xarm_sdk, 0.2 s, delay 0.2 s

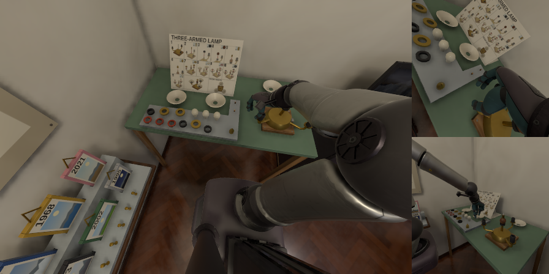R 453 4 929, 1 0 -100, 87 49 1, 35, tips 15 22 124, 24 71 126, 6 72 126, -10 40 66, -22 39 60. Base. Camera 7 163 1427, 49 7 -87, 14 -99 0
arm.set_servo_cartesian([453.3, 3.7, 929.4, 179.6, 0.3, 119.5])
arm.set_gripper_position(307)
arm.move_thumb(14.9, 22.0, 124.3)
arm.move_index(23.9, 71.5, 125.8)
arm.move_middle(6.5, 71.9, 125.5)
arm.move_ring(-9.8, 40.3, 65.9)
arm.move_little(-21.5, 39.3, 59.7)
base.move(0.0, 0.0, 0.0)

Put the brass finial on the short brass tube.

arm.set_servo_cartesian([418.0, 74.5, 866.8, 180.0, 0.0, 132.8])
arm.set_gripper_position(310)
arm.move_thumb(15.2, 22.1, 124.3)
arm.move_index(23.8, 71.6, 125.7)
arm.move_middle(6.4, 71.9, 125.5)
arm.move_ring(-9.9, 40.2, 65.4)
arm.move_little(-21.7, 39.5, 59.1)
base.move(0.0, 0.1, 0.0)
